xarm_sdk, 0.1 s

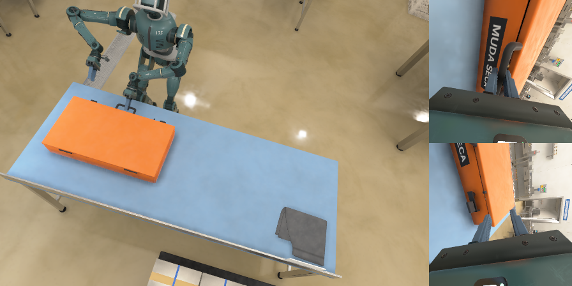R 517 -257 210, 91 16 -38, 37 7 93, 41. L 597 -1 106, 81 -1 -58, 58 0 81, 14. Base. Camera 1520 620 1599, -50 0 -87, -24 96 14
right.set_servo_cartesian([517.0, -257.0, 210.0, 112.1, 0.1, 99.8])
right.set_gripper_position(314)
left.set_servo_cartesian([597.5, -1.3, 106.1, 125.5, 0.2, 89.3])
left.set_gripper_position(108)
base.move(0.0, 0.0, 0.0)

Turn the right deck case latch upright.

right.set_servo_cartesian([517.0, -257.0, 188.0, 112.1, 0.1, 99.8])
left.set_servo_cartesian([598.6, -2.1, 108.1, 125.3, 0.1, 89.2])
left.set_gripper_position(92)
base.move(0.1, 0.0, 0.0)
